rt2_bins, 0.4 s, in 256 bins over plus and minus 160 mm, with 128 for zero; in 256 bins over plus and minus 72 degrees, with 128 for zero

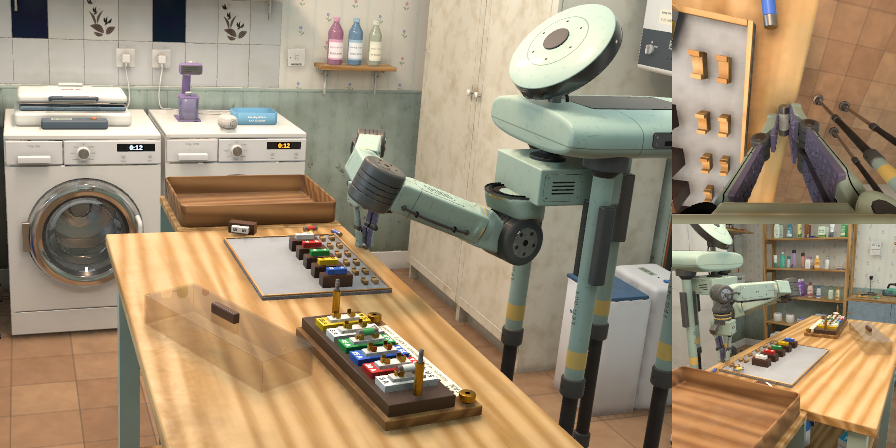R 453 -313 21, 0 0 -100, -98 -19 0, 12. Base. Camera 1213 1740 708, -30 -91 -28, -95 30 6

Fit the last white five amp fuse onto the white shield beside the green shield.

0 133 141 148 128 128 121 242 128 128 128
